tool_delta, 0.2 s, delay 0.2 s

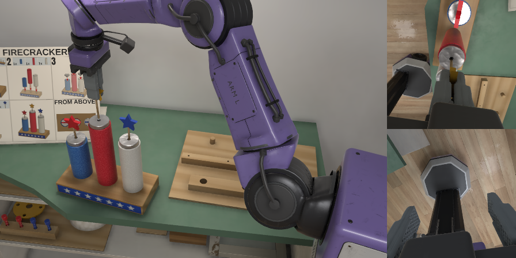R 573 531 556, 0 100 0, 93 0 -36, 94. L -216 560 808, -1 100 -2, 30 2 95, 7. Base. Camera 894, 2 64 77, 100 -3 0

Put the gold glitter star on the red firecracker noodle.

R500500500 L500501523501500500493 B500500500
